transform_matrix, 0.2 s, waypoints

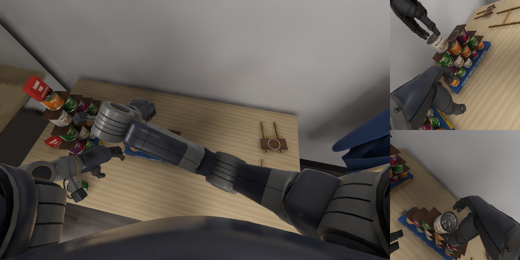R 387 181 291, 0 0 -100, 100 -3 0, 69, tips 15 4 125, 24 88 126, 6 89 126, -10 40 61, -21 39 56. L 267 305 185, 0 0 -100, -80 60 0, 68, tips 15 -5 125, 24 -88 125, 6 -88 125, -10 -40 66, -21 -39 59. Base. Head 0 63. Camera 96 3 811, 45 0 -89, 0 -100 0
right matrix: 0.033 0.999 0.002 0.387 0.999 -0.033 0.001 0.181 0.001 0.002 -1.000 0.291; gripper: 0.069; thumb: 0.015 0.004 0.125; index: 0.024 0.088 0.126; middle: 0.006 0.089 0.126; ring: -0.010 0.040 0.061; little: -0.021 0.039 0.056
left matrix: -0.601 -0.799 0.001 0.267 -0.799 0.601 0.002 0.305 -0.002 0.000 -1.000 0.185; gripper: 0.068; thumb: 0.015 -0.005 0.125; index: 0.024 -0.088 0.125; middle: 0.006 -0.088 0.125; ring: -0.010 -0.040 0.066; little: -0.021 -0.039 0.059
base: 0.000 0.000 0.000
head: -0.002 1.100

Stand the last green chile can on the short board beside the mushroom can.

right matrix: 0.034 0.999 0.002 0.388 0.999 -0.034 0.000 0.173 0.000 0.002 -1.000 0.311; gripper: 0.068; thumb: 0.015 0.005 0.125; index: 0.024 0.089 0.126; ring: -0.010 0.040 0.063; little: -0.021 0.039 0.058
left matrix: -0.533 -0.846 -0.001 0.274 -0.846 0.533 -0.004 0.309 0.004 -0.001 -1.000 0.194; gripper: 0.069; little: -0.021 -0.039 0.060
